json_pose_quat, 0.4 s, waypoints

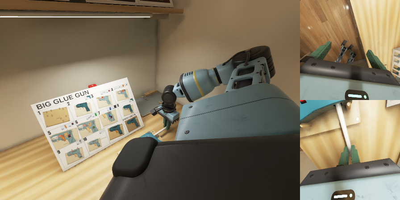R 227 -586 36, 0 0 -100, 86 -52 0, 10. L 456 252 330, 0 0 -100, 41 -91 0, 110. Base. Head -70 34. Camera 146 -84 544, 28 -78 -55, -94 -34 0
{"right": {"position": [0.227, -0.586, 0.036], "rotation": [0.001, 0.870, 0.492, -0.002], "gripper": 0.010}, "left": {"position": [0.456, 0.252, 0.330], "rotation": [0.002, 0.978, 0.210, -0.001], "gripper": 0.110}, "base": [0.000, 0.000, 0.000], "head": [-1.226, 0.585]}

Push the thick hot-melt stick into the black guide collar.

{"right": {"position": [0.232, -0.575, 0.036], "rotation": [0.003, 0.873, 0.488, -0.002], "gripper": 0.007}, "left": {"position": [0.455, 0.252, 0.331], "rotation": [0.002, 0.978, 0.209, 0.000]}, "head": [-1.225, 0.585]}
